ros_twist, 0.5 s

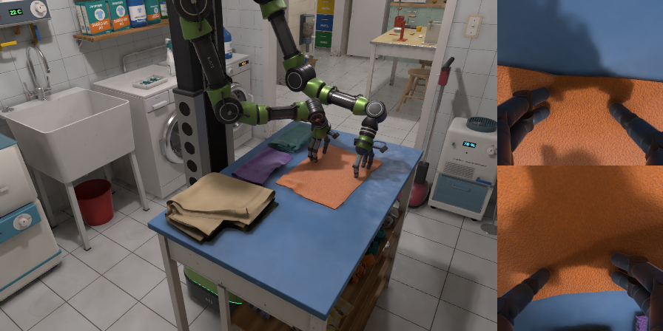R 375 161 878, 0 -2 -100, -10 -99 2, 69, tips 0 -43 145, 12 43 147, -12 44 146. L 572 133 879, 0 2 -100, -9 -100 -2, 68, tips 0 42 145, 12 -43 146, -12 -42 146. Base. Camera 934 -1120 1638, -51 70 -51, 82 58 -3

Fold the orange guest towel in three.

right_twist: {linear: {x: 0.000, y: -0.009, z: -0.001}, angular: {x: 0.00, y: 0.00, z: 0.00}}
right_gripper: {position: 0.004}
right_thumb: {thumb_x: 0.000, thumb_y: 0.078, thumb_z: -0.022}
right_index: {index_x: 0.000, index_y: -0.058, index_z: -0.012}
right_middle: {middle_x: 0.000, middle_y: -0.061, middle_z: -0.012}
left_twist: {linear: {x: 0.001, y: -0.009, z: -0.001}, angular: {x: 0.00, y: 0.00, z: 0.00}}
left_gripper: {position: 0.009}
left_thumb: {thumb_x: 0.000, thumb_y: -0.074, thumb_z: -0.021}
left_index: {index_x: 0.000, index_y: 0.055, index_z: -0.010}
left_middle: {middle_x: 0.000, middle_y: 0.057, middle_z: -0.010}
cmd_vel: {linear: {x: 0.000, y: 0.000}, angular: {z: 0.000}}
